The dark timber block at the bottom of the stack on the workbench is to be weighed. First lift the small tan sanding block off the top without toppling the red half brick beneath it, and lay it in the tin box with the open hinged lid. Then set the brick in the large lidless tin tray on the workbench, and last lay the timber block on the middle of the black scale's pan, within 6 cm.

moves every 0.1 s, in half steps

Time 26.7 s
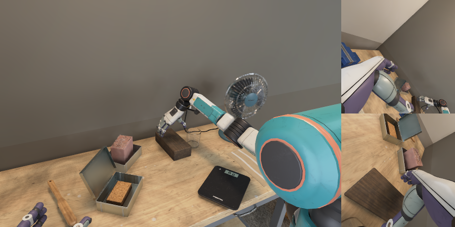C525 R507646507506596529412519457093t515478616i521615612m504617615r487617612l472612590e571611445 L449593328535503594593490465093t515510622i521397619m504395623r487394619l472399598e501657258

R502520504
R502536504
R501546506
R502548508
R502546508
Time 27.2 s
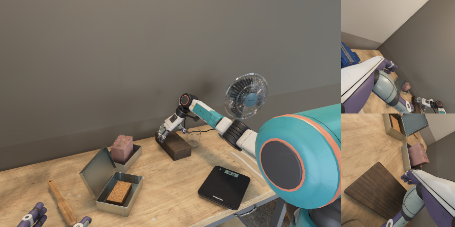C525 R507658509506596529412519457093t515478616i521615612m504617615r487617612l472612590e570613444 L449593328535503594593490465093t515510622i521397619m504395623r487394619l472399598e501657258

R503542505t500503501i500498502m500498502r500497502l500498502
R502536504i500499500m499500500l500497502
R502528504500500500500t500514504i500494502m500497501r500497502
Rt500501500i500498501m500498501
Rt500503501i500498501m500498501
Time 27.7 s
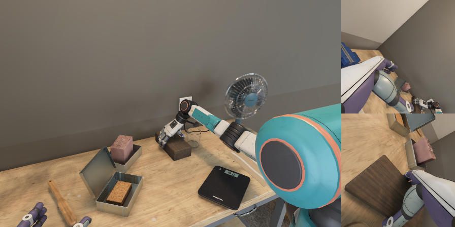C525 R507665510506596529412519457093t515485618i521611614m504614617r487614615l472609593e568615443 L449593328535503594593490465093t515510622i521397619m504395623r487394619l472399598e501657258

Rt500512503i500494502m500496501r500496502l500497503
Rt501527505i500487504m500492502r500495503l500496503
Rt502538504i500482505m500489503l500496503
Rt502536503i499483505r500495502
Rt502535502i499482505m500493502r501492503
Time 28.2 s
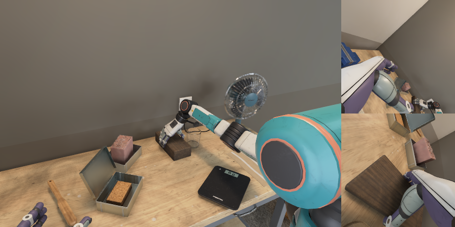C525 R508665510506596529412519457093t515491620i521607615m504608619r487611616l472605596e568615443 L449593328535503594593491465093t515510622i521397619m504395623r487394619l472399598e501657258

Rt502536502l500499501
Rr500495502
hold
hold
R500492500
R499482498
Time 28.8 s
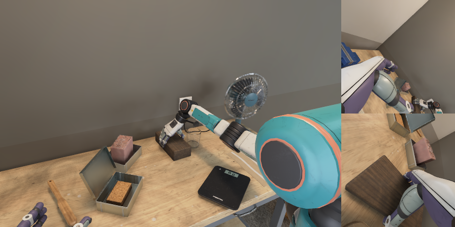C525 R507664510507596528412519456093t516491621i521608615m504608619r487610617l472604597e568615443 L449593328535503594593490465093t515510622i521397619m504395623r487394619l472399598e501657258

R500470487500498500500
R505456473501496502500
R517454455501492502500
R531456437501488502500t497535500m500493501r501495502e588522506
R545462424501486502500
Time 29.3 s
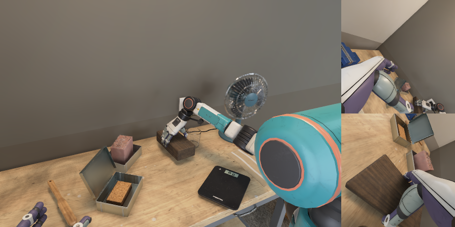C525 R512656499504595529415519450093t518491621i521608615m504608619r487610617l472604597e582619444 L449593328535503593593490465093t515510622i521397619m504395623r487394619l472399598e501657258

R553466418500486500500
R552474421498486501500
R544480429498488501500t496535500i500480504e583480495
R543482432498488501500e567502487
R551482428498486501500e560528477
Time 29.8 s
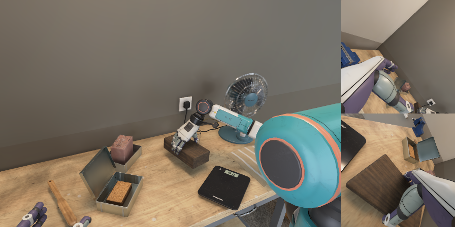C525 R525652478500596529423519439093t518492622i521609615m504609619r488611617l472604597e608617443 L449593328535503593593490465093t515510622i521397619m504395623r487394619l472399598e501657258

R557482423500486500500t494534500m500491502r501493503
R563482421500486500500
R565484417500486500500
R567488416500484500500r501490504
R569492415500484500500
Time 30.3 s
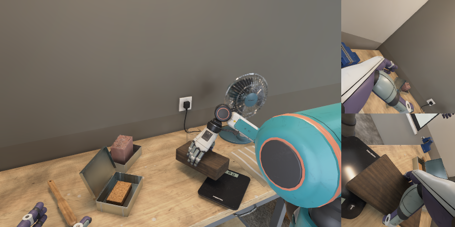C525 R542650455495595530433519429093t516492622i521609615m505609619r488612616l472604597e622632432 L449593328535503593593490465093t515510622i521397619m504395623r487394619l472399598e501657258

R568496418497484499500e550538451
R566498419497486499500e567508454
R560500429500486500500e568494457
R553502438500488500500e560492459
R542504452499492498500t495533499i500479505e545498464
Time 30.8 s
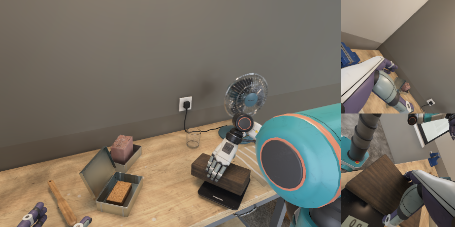C525 R558652436492595529443519420093t516492622i522608615m505609619r488612617l472604597e638636419 L449593328535503593593490465093t515510622i521397619m504395623r487394619l472399598e501657258

R530504464499494498500e529506471
R520502476498494501500e517508479
R513498485
hold
R503494497
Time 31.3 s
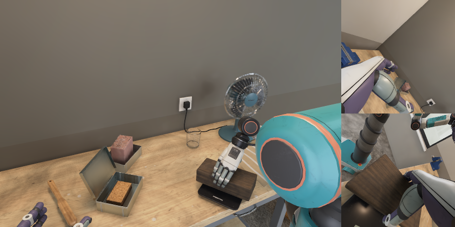C525 R562653431491596528445518418093t516492622i522609615m505609619r488612616l472604597e643637413 L449593328535503594593490465093t515510622i521397619m504395623r487394619l472399598e501657258

hold
hold
Rt494532499i500478505
hold
R500496500
R498498501
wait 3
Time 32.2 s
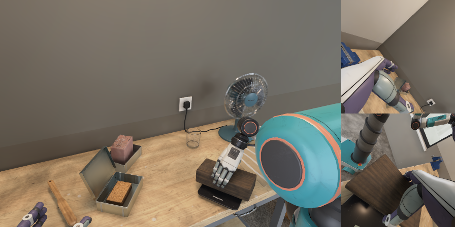C525 R561654431491596528445518418093t516492622i522609615m505609619r488612616l472604597e643637413 L449593328535503594593490465093t515510622i521397619m504395623r487394619l472399598e501657258

R501506497
R501518497
R502518499
R500514500
R499510498
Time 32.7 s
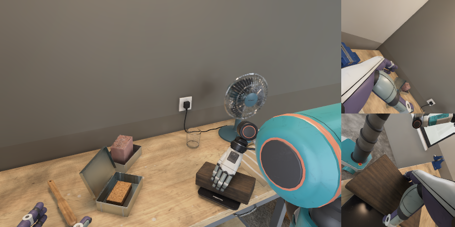C525 R561659432491596528445518418093t516492622i522609615m505609619r488612616l472604597e643639411 L449593328535503594593490465093t515510622i521397619m504395623r487394619l472399598e501657258

R501506497
R501502497
Rt495531500i499477506r500488504l500499501
hold
hold
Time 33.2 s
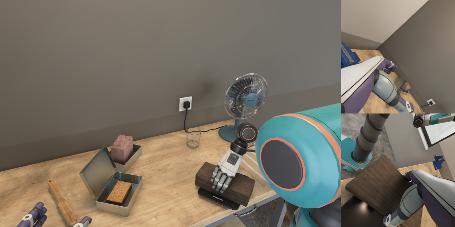C525 R561660431491595528445519419093t515491622i522608615m504609619r488611617l472604597e644639411 L449593328535503594593490465093t515510622i521397619m504395623r487394619l472399598e501657258

R500502500t498516502i500489503m500496501r500495502l500500499
Rt500501500i500500499m500501500r500502499
R502500499t500501500i500501499m500501499l500501499
Rt501501500i500501499m500502499r500502499l500501499
Rt500501501i500501500m500501499r500501499l500502499
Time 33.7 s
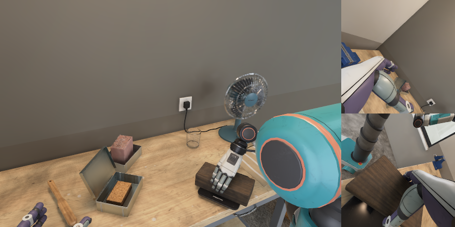C525 R561660431491596528445519419093t514489621i522610614m504610619r488613616l472605596e644639411 L449593328535503594593490465093t515510622i521397619m504395623r487394619l472399598e501657258

Rt501501501i500501499m500502499r500502499
Rt501497498i500506496m500505496r501505497l500505496
R500490500t501491495i500512492m500510494r500507495l500506495
R500474500t500484492i500512492m500510494
R500454500t498489495i500507495r499502498l500505495
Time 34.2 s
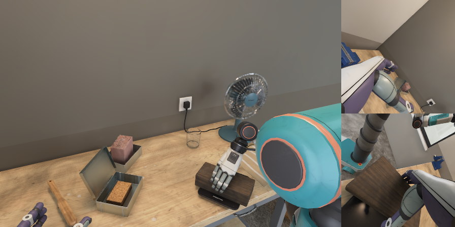C525 R561657431491596528445518419093t515480617i522621607m504619613r488620611l472611591e643638412 L449593328535503594593490465093t515510622i521397619m504395623r487394619l472399598e501657258

R501436502t500495497i500501499m500502499e500462533
R500420500i499498501m500499501e500446542
R500408500t501501500i499498502m500498502l500501499e487456543
R500406500i500497503m500498502e476462544
R500410500e486448542
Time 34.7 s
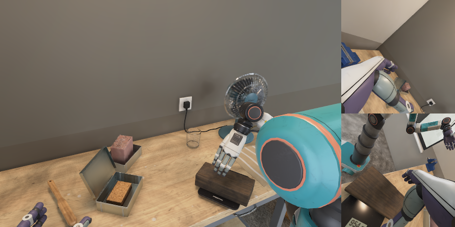C525 R561635431491596528445518418093t515477616i521621608m504620613r487620610l471615588e641628422 L449593328535503594593491465093t515510622i521397619m504395623r487394619l472399598e501657258

R502424499i500497502e489446534
R502446499e489464523
R500470500
R500488500i500499501
hold
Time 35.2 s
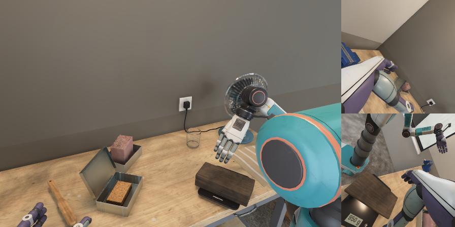C525 R561622431491596528445518418093t514476615i521618610m504619614r487620610l471615588e639620428 L449593328535503594593490465093t515510622i521397619m504395623r487394619l472399598e502657258

hold
hold
hold
hold
hold
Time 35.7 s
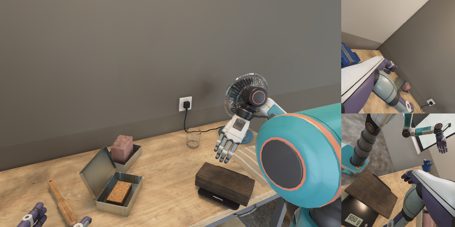C525 R561622431491596528445518418093t514476615i521617610m504619614r487620610l471615588e639620428 L449593328535503594593490465093t515510622i521397619m504395623r487394619l472399598e501657258

hold
hold
hold
hold
hold
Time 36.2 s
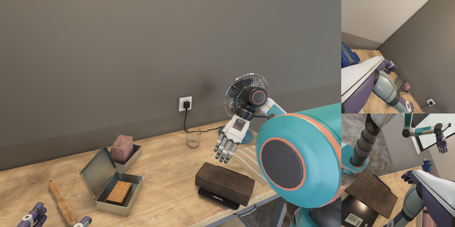C525 R561622431491596528445518418093t514476615i521617610m504619614r487620610l471615588e639620428 L449593328535503594593490465093t515510622i521397619m504395623r487394619l472399598e501657258

done
